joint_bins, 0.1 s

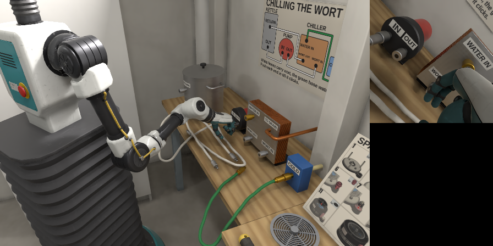R joints 2 12 98 -19 -58 33, 477 -371 94, 15 -19 -97, 87 -44 22, 27, tips 15 26 124, 24 68 125, 6 68 125, -10 40 66, -22 39 60. Torso joints 405. Base. Camera -386 -807 726, 69 52 -51, 58 -82 -5

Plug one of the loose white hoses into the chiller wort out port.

129 132 125 129 119 128 73 128 128 128 128 128 128 128 128 128 128 128 128 128 128 128 128 128 128 128
